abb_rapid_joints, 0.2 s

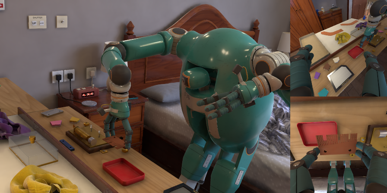R joints 95 30 -71 76 -96 88 -24, 521 -4 98, -1 1 -100, 0 -100 -1, 91, tips 0 -57 146, 12 51 147, -12 51 146. L joints 12 58 34 134 -97 66 -102, 445 309 307, 76 -50 -41, -60 -78 -17, 126, tips 0 75 145, 12 -74 147, -12 -74 147. Torso joints 454. Base. Camera 1176 919 630, -61 -73 -31, -78 62 7
T_ROB_R: MoveAbsJ [94.7,29.5,-71.4,76.0,-96.1,87.9,-24.4], vmax, fine, tool0;
T_ROB_R: g_MoveTo 90.8;
T_ROB_R: Set_thumb [0.0,-57.0,145.5];
T_ROB_R: Set_index [11.5,50.9,146.6];
T_ROB_R: Set_middle [-11.5,50.8,146.4];
T_ROB_L: MoveAbsJ [11.7,57.7,34.2,133.5,-97.3,66.4,-101.6], vmax, fine, tool0;
T_ROB_L: g_MoveTo 126.1;
T_ROB_L: Set_thumb [0.0,75.1,145.4];
T_ROB_L: Set_index [11.5,-74.1,146.5];
T_ROB_L: Set_middle [-11.5,-74.1,146.5];
Set_torso [454.2];
Set_base [0.0,0.0,0.0];

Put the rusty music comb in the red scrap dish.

T_ROB_R: MoveAbsJ [96.8,21.0,-72.0,66.1,-96.8,86.8,-25.6], vmax, fine, tool0;
T_ROB_R: g_MoveTo 75.9;
T_ROB_R: Set_thumb [0.0,-41.8,146.0];
T_ROB_R: Set_index [11.5,38.2,146.6];
T_ROB_R: Set_middle [-11.5,36.8,146.3];
T_ROB_L: MoveAbsJ [11.7,57.7,34.2,133.6,-97.3,66.4,-101.7], vmax, fine, tool0;
